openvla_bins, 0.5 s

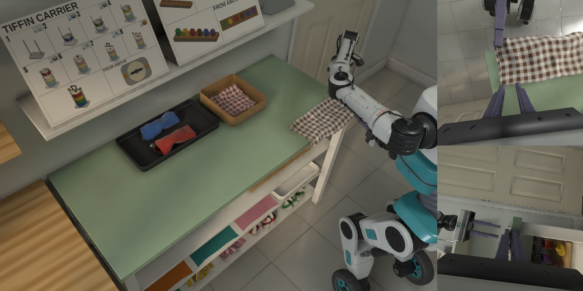R 612 -150 1710, -44 -67 60, 0 67 74, 7. L 519 -252 1732, -4 70 72, -76 44 -48, 31. Base. Camera 1942, 0 -67 -74

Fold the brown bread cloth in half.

128 128 128 128 128 128 10 134 132 137 128 128 128 62 128 128 128
